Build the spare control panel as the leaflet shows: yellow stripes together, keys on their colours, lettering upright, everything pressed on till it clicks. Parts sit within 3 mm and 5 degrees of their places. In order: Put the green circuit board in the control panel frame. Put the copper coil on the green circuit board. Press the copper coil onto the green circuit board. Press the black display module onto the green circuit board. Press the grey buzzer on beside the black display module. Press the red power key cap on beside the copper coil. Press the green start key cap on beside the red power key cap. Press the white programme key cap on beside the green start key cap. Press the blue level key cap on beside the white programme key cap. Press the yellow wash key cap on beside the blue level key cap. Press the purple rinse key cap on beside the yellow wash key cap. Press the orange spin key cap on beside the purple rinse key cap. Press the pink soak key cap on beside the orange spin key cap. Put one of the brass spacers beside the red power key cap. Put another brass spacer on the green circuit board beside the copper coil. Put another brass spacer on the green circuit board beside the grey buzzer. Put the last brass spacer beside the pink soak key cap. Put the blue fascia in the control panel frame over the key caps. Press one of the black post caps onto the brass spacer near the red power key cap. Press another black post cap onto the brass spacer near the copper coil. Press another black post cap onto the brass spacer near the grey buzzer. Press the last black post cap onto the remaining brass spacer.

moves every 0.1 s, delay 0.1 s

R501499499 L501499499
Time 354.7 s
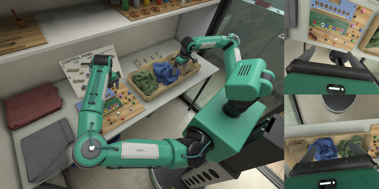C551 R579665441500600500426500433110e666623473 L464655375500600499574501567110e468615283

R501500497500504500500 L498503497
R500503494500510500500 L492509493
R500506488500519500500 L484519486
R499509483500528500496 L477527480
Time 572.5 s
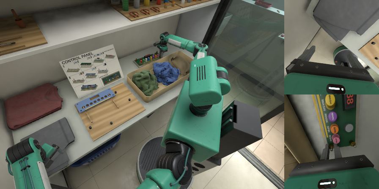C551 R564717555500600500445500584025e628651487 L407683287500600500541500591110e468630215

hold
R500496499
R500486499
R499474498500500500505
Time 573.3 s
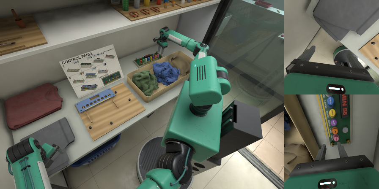C551 R561704552500600500445500584039e628650486 L407683287500600500541500591110e468630215

R456484464
R456486463500500500508
R456486463
R456487463499500500508
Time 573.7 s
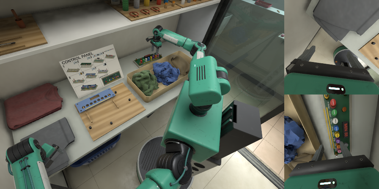C551 R542695536500600501445500584055e623650488 L407683287500600500541500591110e468630215

R455487463499499500500e472496507 Le499501501
R455487463500499500509e470494506
R456486463
R457487462500500500508
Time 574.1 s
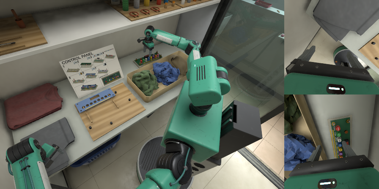C551 R525691523500600500444500583072e612649491 L407683287500600500541500591110e468631215

R457488463
R456489463500499501508
R456489462
R457489461499499500508
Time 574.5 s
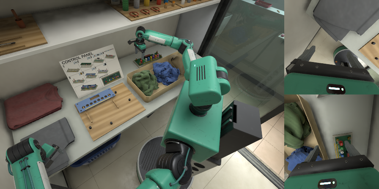C551 R505685506500600501444500583088e598648492 L407683287500600500541500591110e468631215

R457491461e456492497
R458492461500500500507e455492495
R458493460
R459494459
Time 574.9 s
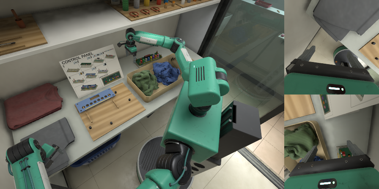C551 R487682489501600500444500583103e580645491 L407683287500600500541500591110e468631215

R460497459500499501500
R460498458
R461499456
R462499455
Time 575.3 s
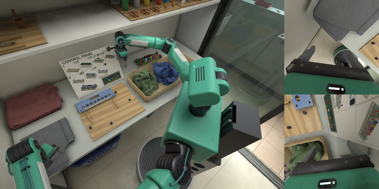C551 R469681472500600500443500582103e562644487 L407683287500600500541500591110e468631215

R464499455
R465499454
R466500453
R467500452500499500500
